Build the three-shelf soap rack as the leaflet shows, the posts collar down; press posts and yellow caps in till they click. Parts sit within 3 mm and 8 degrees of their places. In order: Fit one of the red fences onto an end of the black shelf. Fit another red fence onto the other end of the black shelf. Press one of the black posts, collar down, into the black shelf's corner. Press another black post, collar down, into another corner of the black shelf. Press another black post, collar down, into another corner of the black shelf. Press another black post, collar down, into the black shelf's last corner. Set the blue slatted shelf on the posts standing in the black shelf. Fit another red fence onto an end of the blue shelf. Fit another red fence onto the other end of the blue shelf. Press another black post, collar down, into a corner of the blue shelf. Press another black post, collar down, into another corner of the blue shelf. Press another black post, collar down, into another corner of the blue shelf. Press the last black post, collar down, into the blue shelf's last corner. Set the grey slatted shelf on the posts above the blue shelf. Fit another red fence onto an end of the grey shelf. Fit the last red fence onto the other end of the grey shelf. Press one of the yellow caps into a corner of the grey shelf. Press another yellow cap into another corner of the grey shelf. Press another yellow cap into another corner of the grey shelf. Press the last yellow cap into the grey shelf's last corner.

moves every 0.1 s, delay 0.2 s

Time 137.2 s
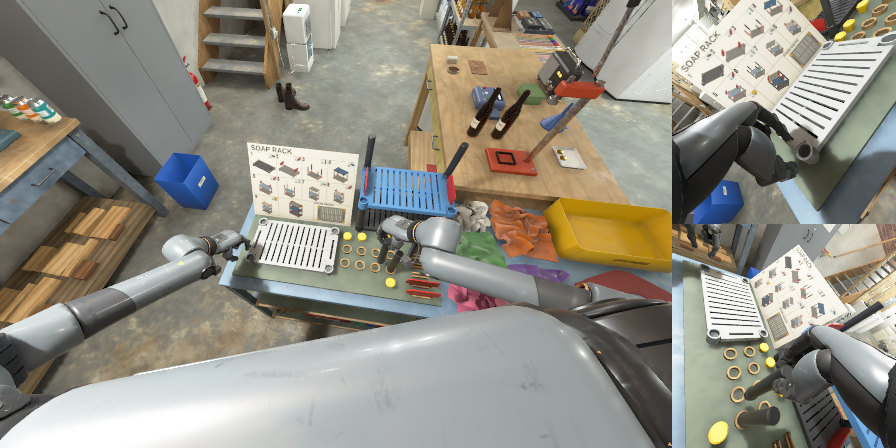C558 R542655336500600500445500584015t517532623i525563625m506563625r487540559e619578259 L415687337500600500451500413019t516478623i526429625m506456575r487460566e382585249 E490559

R528464522500509500500
R530465522500509500500t505533485m500482491r500501499
R532467521501509500500
R534470521501510500500
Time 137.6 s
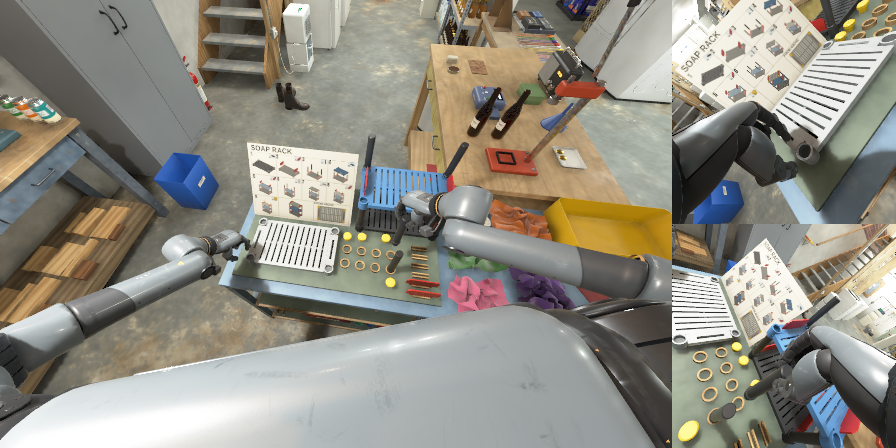C559 R554639346499600500457500590015t517532623i525563625m506563625r487542558e624562262 L415687337500600500451500413019t516478623i526429625m506456575r487460566e382585248 E490559

R538473520500509500500
R540474519500507500500
R542477518500506499500
R542480517500505499500
